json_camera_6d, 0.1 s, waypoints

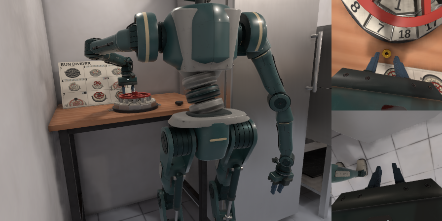R 576 419 1158, -3 90 44, 96 -10 25, 30. L -227 -84 1368, 4 97 22, -94 11 -31, 40. Base. Camera 1131, -4 -97 -22
{"right": {"position": [0.576, 0.419, 1.158], "rotation": [-0.268, -0.434, 0.860, 0.963, -0.095, 0.252], "gripper": 0.030}, "left": {"position": [-0.227, -0.084, 1.368], "rotation": [0.324, 0.197, -0.925, -0.945, 0.114, -0.307], "gripper": 0.040}, "base": [0.000, 0.000, 0.000]}

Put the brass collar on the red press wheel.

{"right": {"position": [0.576, 0.419, 1.158], "rotation": [-0.270, -0.436, 0.858, 0.963, -0.094, 0.254], "gripper": 0.030}, "left": {"position": [-0.227, -0.071, 1.372], "rotation": [0.325, 0.197, -0.925, -0.945, 0.114, -0.307], "gripper": 0.040}, "base": [0.000, 0.000, 0.000]}
